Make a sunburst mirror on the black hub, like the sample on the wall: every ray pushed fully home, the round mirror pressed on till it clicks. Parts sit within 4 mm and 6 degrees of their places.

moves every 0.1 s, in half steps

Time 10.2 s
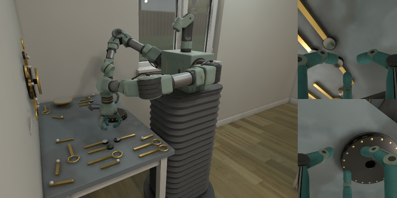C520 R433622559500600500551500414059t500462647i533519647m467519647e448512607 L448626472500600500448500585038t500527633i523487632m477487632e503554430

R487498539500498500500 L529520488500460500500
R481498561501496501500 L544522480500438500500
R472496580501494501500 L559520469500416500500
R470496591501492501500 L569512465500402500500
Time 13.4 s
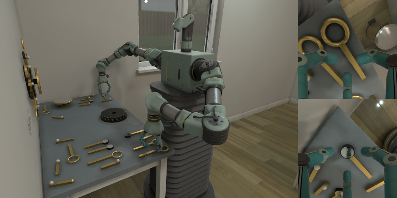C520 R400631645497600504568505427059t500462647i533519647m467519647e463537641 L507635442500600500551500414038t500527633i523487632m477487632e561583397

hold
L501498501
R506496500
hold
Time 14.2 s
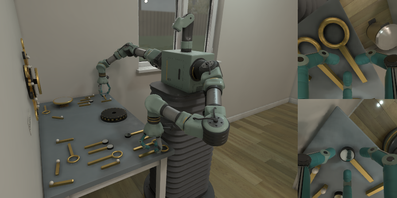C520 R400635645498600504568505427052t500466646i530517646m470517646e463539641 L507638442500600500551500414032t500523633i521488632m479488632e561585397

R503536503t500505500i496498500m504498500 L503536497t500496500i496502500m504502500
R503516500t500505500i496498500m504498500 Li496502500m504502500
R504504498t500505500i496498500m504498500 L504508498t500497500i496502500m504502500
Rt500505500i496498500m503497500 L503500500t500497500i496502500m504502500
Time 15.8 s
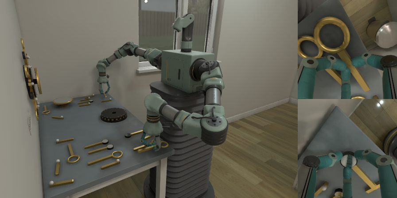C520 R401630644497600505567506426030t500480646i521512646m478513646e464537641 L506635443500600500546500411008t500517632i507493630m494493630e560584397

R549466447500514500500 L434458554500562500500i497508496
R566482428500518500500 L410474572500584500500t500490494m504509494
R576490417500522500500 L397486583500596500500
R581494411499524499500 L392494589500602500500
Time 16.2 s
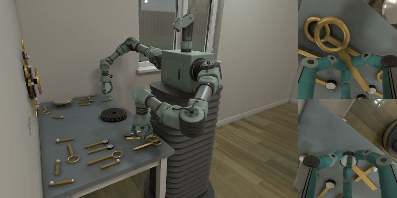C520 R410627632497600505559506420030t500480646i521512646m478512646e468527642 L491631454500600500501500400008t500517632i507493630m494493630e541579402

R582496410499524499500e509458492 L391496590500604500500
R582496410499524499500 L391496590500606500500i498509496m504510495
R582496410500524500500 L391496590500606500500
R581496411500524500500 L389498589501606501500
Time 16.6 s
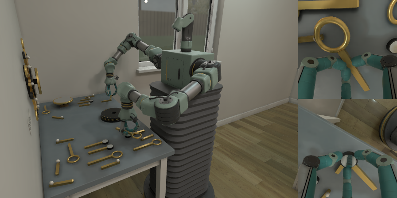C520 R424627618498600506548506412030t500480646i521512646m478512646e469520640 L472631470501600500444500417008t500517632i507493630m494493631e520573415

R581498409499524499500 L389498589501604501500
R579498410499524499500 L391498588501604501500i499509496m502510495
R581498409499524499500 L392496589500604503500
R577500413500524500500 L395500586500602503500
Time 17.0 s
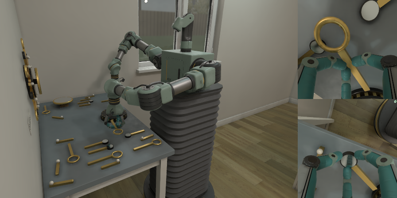C520 R436627603499600506536506407030t500480646i521512646m478512646e468517638 L453631484501600500407501464008t500517632i507493630m494494631e503567432

R573506418500522500500 L402504581500596503500
R560518435500518500500 L422518564500576503500
R543530455499512499500 L448530544500554503500t500489493i500509497m501511496
R524534476 L473534522501530501500
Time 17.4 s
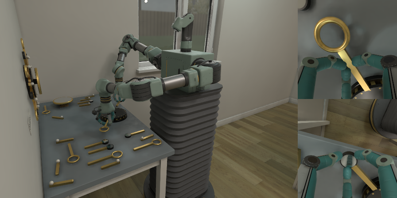C520 R445631592500600506527506404030t500480646i520512646m478512646e464522637 L440635495500600499400500505008t500517632i507494630m494494631e494564449

R513530488e483534498 L491530508
R507518495 L499518501
L503508500500500503500
R503500500
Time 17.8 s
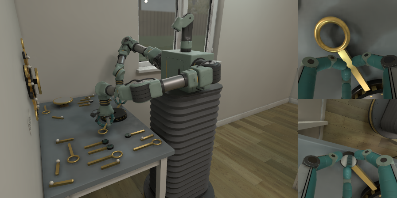C520 R446635591500600506526505404030t500480646i520512646m478512646e462527636 L439638495500600500400500509008t500517632i507494630m494494631e494567452

hold
hold
hold
Lt500488492i501509498
hold
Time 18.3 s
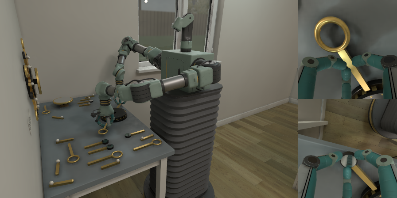C520 R446635591500600505526505404030t500480646i520512646m478512646e462527636 L439638495500600500400500509008t500517632i507494630m494494631e494567452

R503498500
hold
R500498500
hold
R503496500
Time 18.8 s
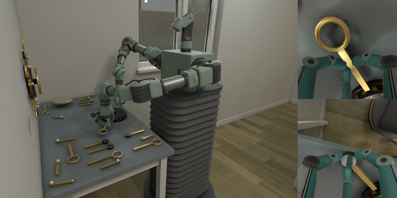C520 R446635591500600505526505404030t500480646i520512646m478512646e462527636 L439638495500600500400500509008t500517633i507494631m494494631e494567452

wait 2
R504494501500498503500 L506496502493500499500
R506492500502498504500 L506496505487498499500
R505494497 L506496508
R502496494501498501500 L505498510
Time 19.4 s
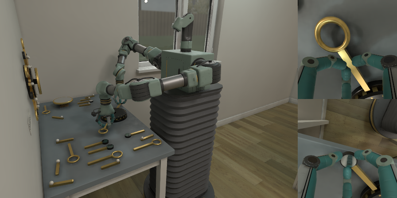C520 R446634591499600506527506404030t500480646i520512646m478512646e462526636 L439638496500600495400500508008t500517633i507494631m494494631e493566454

R501500490 L505500510
R501502487 L505504512
R503506487 L505506510
R502504489 L505504510t500488491
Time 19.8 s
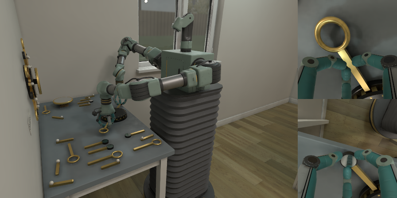C520 R446635590499600506528506404030t500480646i520512646m478512646e460528635 L440639498500600494400501508008t500517633i507494631m494494631e492566456

R502502489 L504500511
R502498486 L504498514
R502494480 L504496520
R501494477 L506494524
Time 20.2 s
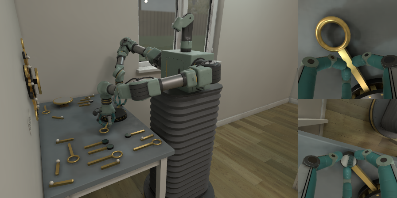C520 R446636587499600506528506404029t500481646i520512646m478512646e458528634 L440639500500600494400500508008t500518632i508494631m494494631e492566457

R500494473 L506494527
R500496473 L506496527
R501496474 L504496522
R502496480 L505498518
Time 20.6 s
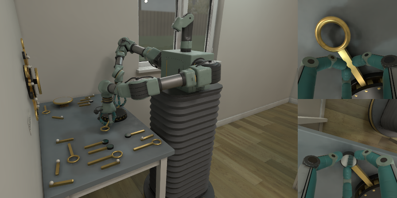C520 R445635583499600506528507404029t500481646i520512646m478512646e455528630 L440639505500600494400501508008t500518632i507494631m494494631e491566461

R503496487 L504496511
hold
hold
Rt500514493m518492491
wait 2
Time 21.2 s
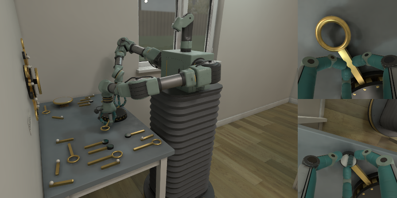C520 R445635582499600507528507404029t500480646i521512646m478512646e454528628 L440639505500600494400501507008t500518632i508494631m494494631e491566461

Rt500508497i491495496m509496496 Lt500493495i500503499m501504498
Rt500501500i499500500m500500501 Lt500501500i499500500m501500500
Rt500499500i501501500m499501500 Lt500502500i501499500m499499500
Rt500498500i502502500m498501500 Lt500503500i503499500m497499500
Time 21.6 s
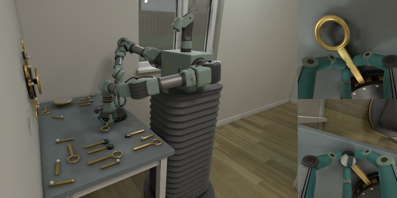C520 R445635582499600506528506404033t500478647i522513646m477512646e454528628 L440639506500600494400501508011t500520633i508493631m494493631e491566462

Rt500497500i503502500m497502500 L504498498t500504500i504498500m496498500
Rt500490499i507504500m493504500 Lt500507500i509495501m488494501
Rt500484499i510506500m490507500 Lt500509500i512494501m486493501
Rt500487500m493505500 Lt500504500i511495501m488495501
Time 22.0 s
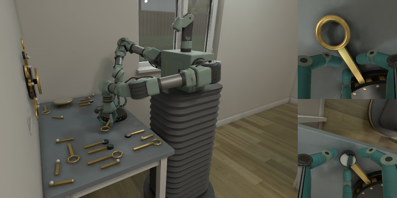C520 R445635581499600506528506404053t500465646i530517646m470517646e454528628 L440639506500600494400500508031t500528633i518489632m482488632e491566462

Rt500493500i505503500 Li507497501
Rt500499500 Lm496499500
Lm498500500
R503496500
R503490500 L503492497i501500500
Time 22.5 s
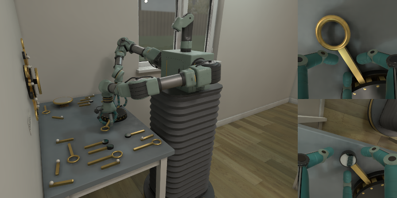C520 R445635581499600506528506404059t500462646i533519646m467519646e454528629 L440639506500600494400501508038t500527633i523487632m477487632e491566461

R503480500 L503488497
R500468503 L503478497e499498501
R496458507 L503470497
R480458522500496500500 L503458497
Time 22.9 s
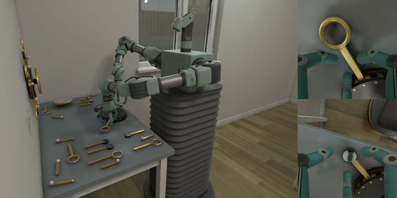C520 R444630582499600506528506404059t500462646i533519646m467519646e456526630 L440636505500600494400501507038t500527633i523487632m477487632e491566461

R459466541499494499500e531476525 L504444498
R437478562497490500500e534486530 L503442500
R424488574496488499500e528492525 L504450501
R416494583496486499500e524506527 L503466500
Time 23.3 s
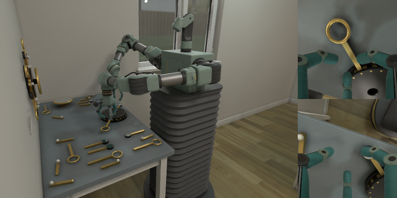C520 R434627592499600504533504406059t500462646i533519646m467519646e462523635 L440627505500600494400500508038t500527633i523487632m477487632e490560460

R413496586496486499500e515510519
R412496585497486500500e508518515
R412496585497486500500
R419498580497486500500
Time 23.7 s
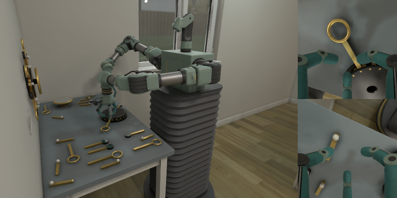C520 R419627606500600501540501408059t500462646i533519646m467519646e465525638 L440626505500600494400500508038t500527633i523487632m477487632e490559459

R427500574497486500500
R444500557497490500500
R464500538
R484498518500496500500
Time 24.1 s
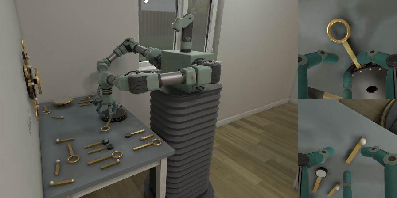C520 R409628615500600499545499411059t500462646i533519646m467519646e464529639 L440626505500600494400500508038t500527633i523487632m477487632e490559459

hold
hold
hold
hold
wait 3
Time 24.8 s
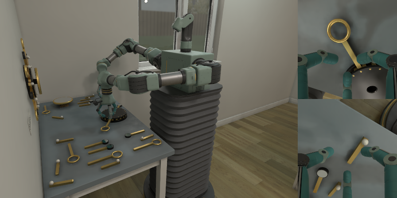C520 R409628616500600500546500411059t500462646i533519646m467519646e463530639 L440626505500600494400500508038t500527633i523487632m477487632e490559459

R506496500
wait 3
B499497503
B495488513
B491475527
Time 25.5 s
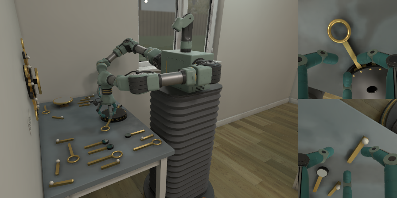C520 R408628615500600500547500412059t500462646i533519646m467519646e462530640 L440626505500600495400500506038t500527633i523487632m477487632e491559460

B487462540
R502500510 B484453549
B482449554
B483450553
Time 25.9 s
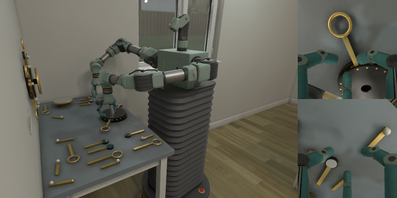C520 R394628614500600500558499419059t500462646i533519646m467519646e445530644 L441626509501600494400500494038t500527633i523487632m477487632e497559470

B485456548
R507492493 L505498491 B488465538
B492478524
hold
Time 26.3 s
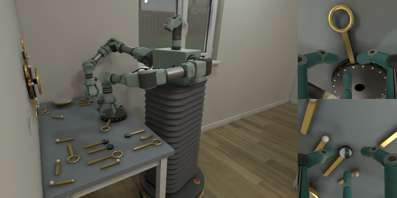C520 R382628610501600500567499425059t500462646i533519646m467519646e430529646 L440626511502600494402501483038t500527633i523487632m477487632e501559478

hold
hold
hold
hold
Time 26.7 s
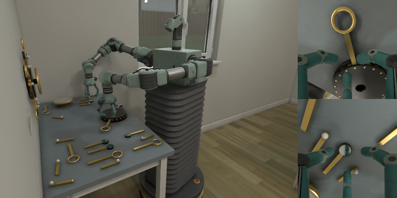C520 R383627609500600500567500426059t500462646i533519646m467519646e430530646 L441626510501600495402500482038t500527633i523487632m477487632e501559478

hold
hold
hold
hold
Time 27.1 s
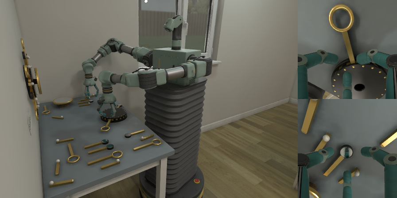C520 R383628610501600500567499425059t500462646i533519646m467519646e430530646 L440626511502600494402501483038t500527633i523487632m477487632e501559479

hold
hold
hold
L510502495500494500500
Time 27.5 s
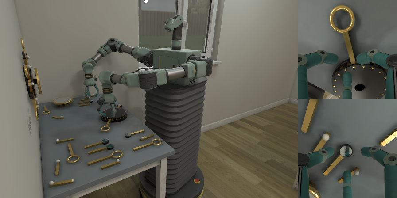C520 R383628610500600500567500425059t500462646i533519646m467519646e430530646 L441626511501600494402500483038t500527633i523487632m477487632e501559478

L520510483501484501500
L547518459500460503500
L571522435502436504500
L595518413500412506500
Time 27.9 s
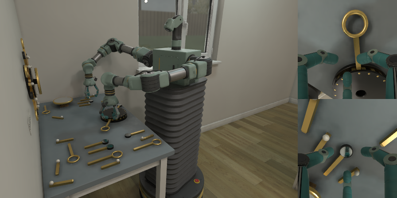C520 R383628610500600500567500425059t500462646i533519646m467519646e430530646 L446629505501600495406499465038t500527633i523487632m477487632e505562471

L607512400503400505500
L615504394502394504500
L617500392502392504500e620542400
L617498395503392503500e623538412
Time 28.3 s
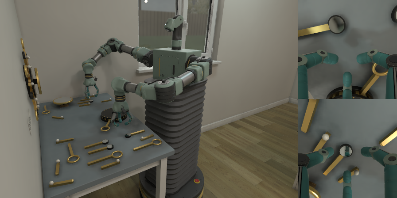C520 R383628609500600500567500425059t500462646i533519646m467519646e430530646 L464631488500600497441498419038t500527633i523487632m477487632e523568452

L617500395503390503500e631538421
L615498394503390503500e632532432
L615498394501392501500
L613500397503394500500
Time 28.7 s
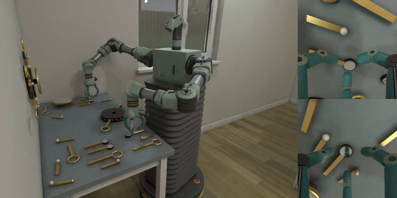C520 R383628610500600500567500425059t500462646i533519646m467519646e430530646 L483631471500600499500499400038t500527633i523487632m477487632e546574440

L604504403503402500500
L583510424503422500500
L559516445500446500500
L532518472500470500500
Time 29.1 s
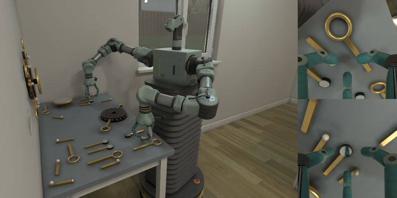C520 R383628610500600500567500425059t500462646i533519646m467519646e430530646 L498632457500600500547500412038t500527633i523487632m477487632e565578435

L513516488
L505510497
hold
hold
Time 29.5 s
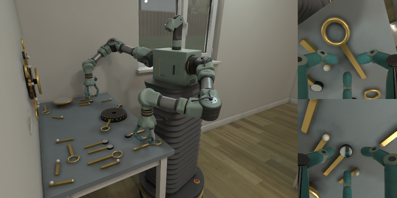C520 R383628610500600500567500425059t500462646i533519646m467519646e430530646 L499635455500600500553500415038t500527633i523487632m477487632e567579435

hold
R500510500500498500500t500504500i497498500m503498500 L503520500t500495500i497502500m503502500
R497526500i496498500m504498500 L501538499i496502500m504502500
R497544500500498500500t500504500i496498500 L501546499t500495500i496502500m504502500
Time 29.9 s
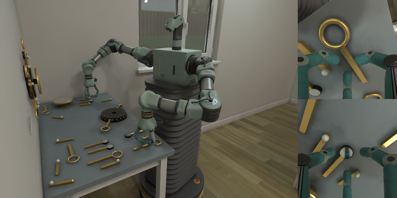C520 R382631610501600500567499426053t500465646i530517646m470517646e429531645 L499639455500600500552500415031t500523633i521488632m479488632e567581436

R500548500500498503500t500504500i496498500m504498500 L501534499t500497500i496502500m504502500
R503540500t500504500i496498500m504498500 L503518500t500497500i496502500m504502500
R503528500t500504500i496498500 Lt500497500i496502500m504502500
Rt500504500i496498500m503498500 Lt500497500i496502500m504502500
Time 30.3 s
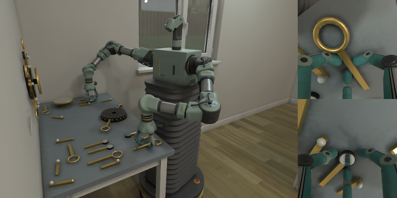C520 R382638609500600500568500427044t500470646i526515646m474515646e427535644 L499642455500600500552500415023t500519632i516490632m484490632e567583437

R504504501t500504500i496498500m503498500 Lt500497500i496502500m504503500
R503498500500500500500t500504500i496498500m503498500 Lt500496500i496503500m504503500
Rt500504500i496498500m503498500 Lt500496500i496503500m504503500
Rt500504500i496498500m503498500 Lt500501500i496503500m499500500
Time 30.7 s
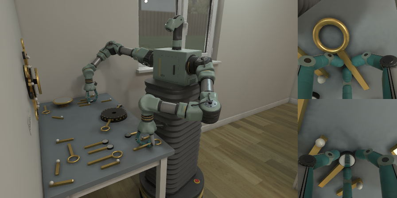C520 R382638609500600500568500427035t500475646i522513646m477513646e427536643 L499642455500600500552500415015t500517633i513492633m487492633e567583437

R501496501t500504500i497498500m503498500 Li496503500
R503486503t500504500i496498500m503498500 Li495503500
R504472501t500502499i497498499m503498499 L503498500t500498499i498502499m502502499
R505452497500494500500t500508496i490494495m510494495 L503488500t500493497i495503496m508504496
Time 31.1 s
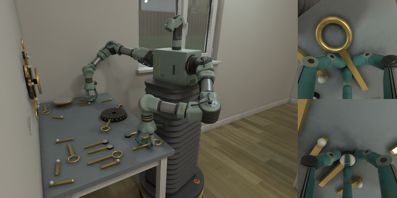C520 R382636610500600500568500427032t500477647i521513647m478513647e427535644 L499642455500600500552500415014t500519633i509494633m487492632e567583437

R506438487500484500500t500513494i483490491m517490491 L501472501500502500500t500490494i492506492m512507492
R511440470500462500500t500514494i482489491m519490491 L501452508500504500500t500489494i490507491m511507492
R517454451500438500500i483490491m518490491 L498440520500508500500i490508492m509507493
R522472436500416500500 L492444549500520500500i492508493
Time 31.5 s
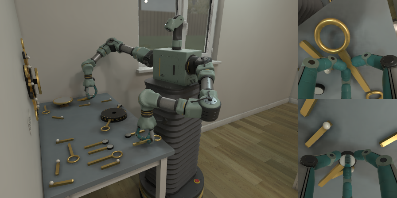C520 R383628604500600500583500444030t500478646i520511646m479512646e428530643 L499635457500600500550500413008t500517632i506493631m493493630e566580436

R524486425500404500500 L484456579500532500500
R523494419500398500500 L478474609500542500500t500490494
R523496416500396500500 L475488625500548500500
R523496416500396500500 L474496632500552500500
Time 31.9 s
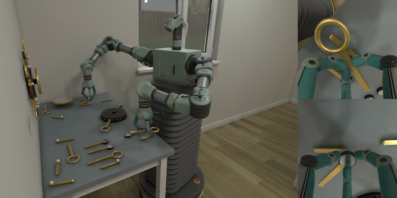C520 R386627591500600501600500499030t500478646i520511646m479512646e425526635 L495631474500600500528500404008t500517632i506493631m493493630e556578437

R525496418500396500500 L473498633500552500500
R525496418497396500500 L474498635500552500500
R525496418497396500500 L474498635500552500500
R525496418497394500500 L474498635501554499500
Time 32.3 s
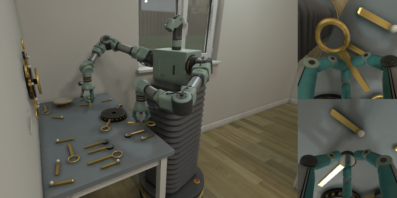C520 R390627577500600500583500556030t500478646i520511646m479512646e421524625 L490631496500600499498499400008t500517632i506493631m493493630e539578444

R525496418500396500500 L474498635503554500500
R525500421500398500500 L476500630503552500500
R522506426500406500500e483512437 L478506622501548501500
R519518442500424500500e484522449 L482518596500538500500
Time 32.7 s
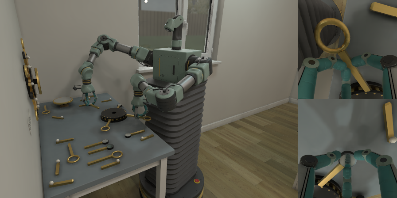C520 R393628564500600501539499592030t500478646i520511646m479512646e419523613 L485632518500600500469500405008t500517632i506493631m493493630e523578456

R514530459499448501500e486526458 L489530567500526500500e455506548
R509534478499472501500 L495534536e480510525
R505530491 L500530516
R503516497500496500500 L502518504
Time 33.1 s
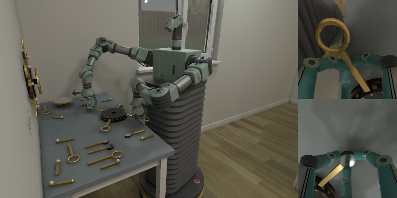C520 R394634560500600500522500598030t500478646i520511646m479512646e417527608 L484637524501600500461500408008t500517632i506493631m493493630e517580463

hold
R503498500
L503498500i494509493
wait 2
R506498500499496501500 L501498499500500497500
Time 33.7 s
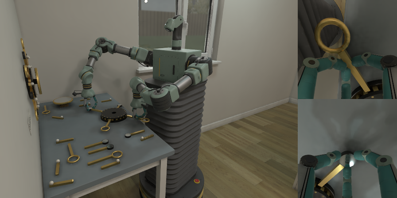C520 R394634560500600500522500598030t500478646i520511646m479512646e417527607 L484638524501600500462500408008t500517632i506493631m493493630e517580463

R506498500499494501500 L499498499498500493500
R507498498499494501500 L494498500
R510498498 L493498502
R514500496 L492502503
